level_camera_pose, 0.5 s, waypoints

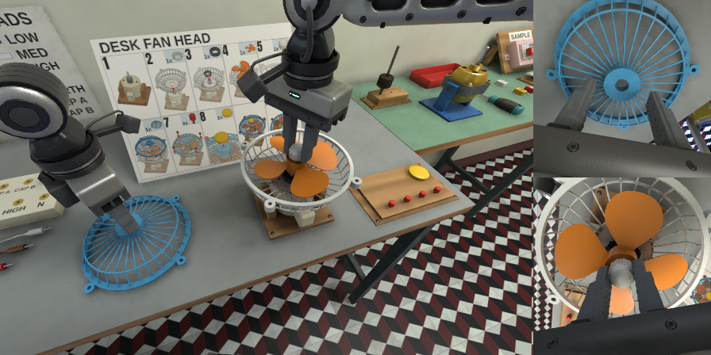R 52 253 299, 0 100 0, -73 0 68, 25. L -247 331 222, 0 100 0, 75 0 -66, 57. Base. Head 2 47. Camera 413, 0 73 68, 100 0 0
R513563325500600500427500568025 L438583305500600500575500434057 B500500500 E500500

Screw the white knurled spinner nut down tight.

R513563325500600500479500598037 E499500
